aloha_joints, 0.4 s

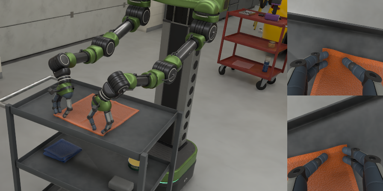R joints -5 66 31 36 -80 97, 832 -104 852, 18 -6 -98, -12 -99 3, 32, tips 0 -25 145, 12 24 146, -12 24 146. L joints -4 60 44 34 -83 105, 819 119 852, 16 7 -98, 22 -97 -4, 31, tips 0 24 145, 12 -23 146, -12 -24 146. Torso joints 445. Camera 1776 926 1637, -76 -47 -44, -56 82 8
[-0.072, 1.044, 0.767, 0.585, -1.452, 1.836, 0.24, 0.000, 0.024, 0.145, 0.012, -0.023, 0.146, -0.012, -0.024, 0.146, -0.084, 1.158, 0.535, 0.623, -1.402, 1.686, 0.25, 0.000, -0.025, 0.145, 0.012, 0.024, 0.146, -0.012, 0.024, 0.146, 0.445]

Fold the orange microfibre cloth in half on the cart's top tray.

[-0.081, 1.049, 0.750, 0.583, -1.438, 1.836, 0.13, 0.000, 0.017, 0.145, 0.012, -0.015, 0.146, -0.012, -0.017, 0.146, -0.093, 1.168, 0.507, 0.623, -1.384, 1.684, 0.16, 0.000, -0.019, 0.145, 0.012, 0.018, 0.146, -0.012, 0.017, 0.146, 0.445]
